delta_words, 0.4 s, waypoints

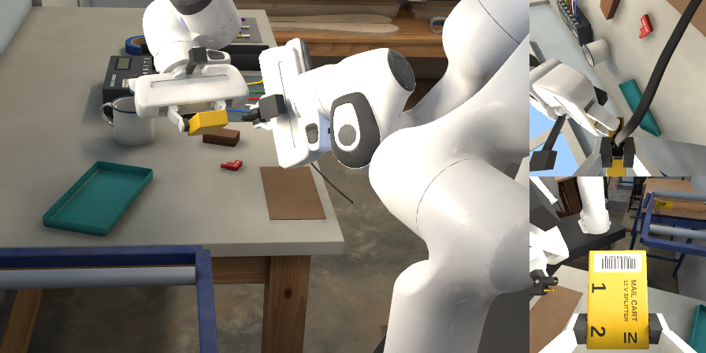R -86 530 1189, 34 42 -84, -93 0 -38, 50. L 12 514 1185, -73 50 47, 22 82 -53, 9. Camera 684, 2 47 88, 100 -4 0

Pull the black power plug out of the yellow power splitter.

R left 6 down 79 near 2 tipaway 20 ccw 10 tipleft 11 close 10 L left 8 up 9 near 102 tipnear 4 ccw 14 tipright 16 close 9
